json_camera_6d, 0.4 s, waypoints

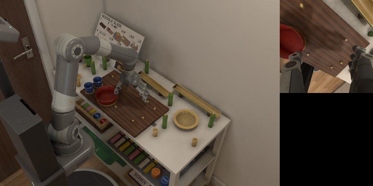R -50 7 1750, 3 71 71, 97 14 -18, 152, tips 0 -92 176, 30 91 178, 0 91 178, -30 90 178. Base. Camera 1371, 0 -70 -71
{"arm": {"position": [-0.050, 0.007, 1.750], "rotation": [0.224, -0.695, 0.683, 0.974, 0.137, -0.180], "gripper": 0.152, "thumb": [0.000, -0.092, 0.176], "index": [0.030, 0.091, 0.178], "middle": [0.000, 0.091, 0.178], "ring": [-0.030, 0.090, 0.178]}, "base": [0.000, 0.000, 0.000]}

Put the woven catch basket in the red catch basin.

{"arm": {"position": [0.041, 0.036, 1.733], "rotation": [0.199, -0.700, 0.685, 0.979, 0.117, -0.164], "gripper": 0.152, "thumb": [0.000, -0.092, 0.176], "index": [0.030, 0.090, 0.178], "middle": [0.000, 0.091, 0.178], "ring": [-0.030, 0.090, 0.178]}, "base": [0.000, 0.000, 0.000]}
